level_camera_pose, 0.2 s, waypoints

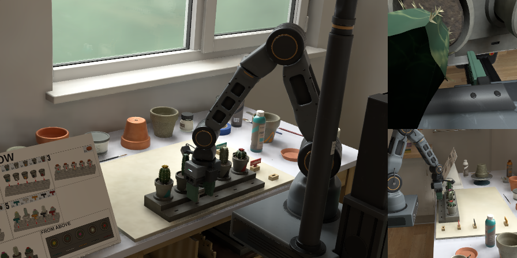R 72 778 1539, -2 100 3, 74 -1 67, 51. Base. Camera 846, 2 35 94, 100 -7 0
R518694635498600503574499567051 B500500500

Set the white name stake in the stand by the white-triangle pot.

R518696635498600503574499567041
